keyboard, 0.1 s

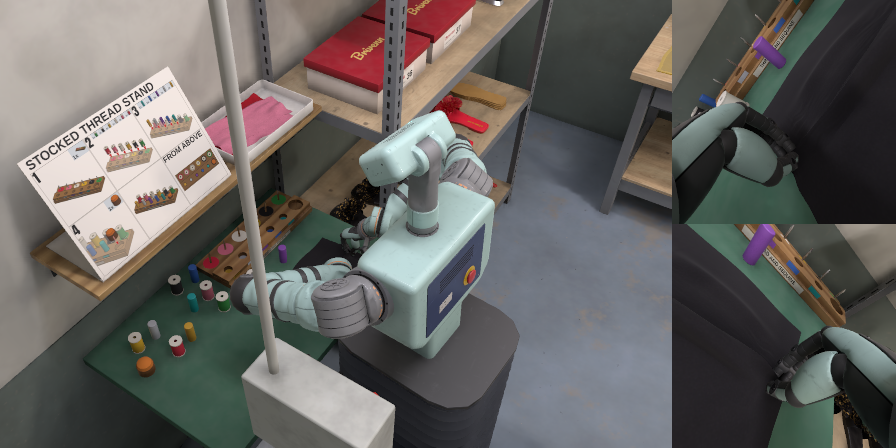R 9 1531 1412, -1 100 -1, -79 -1 62, 3, tips 13 32 104, 18 47 105, 4 49 105. L -99 1532 1232, -3 100 -4, 79 0 -62, 1, tips 14 -36 100, 17 -48 103, 4 -52 103. Base. Camera 1544, -2 71 71, 100 2 0

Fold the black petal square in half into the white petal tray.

L> w1 x1 thumb 1 -1 -1 index 0 1 -1 middle 0 0 -1
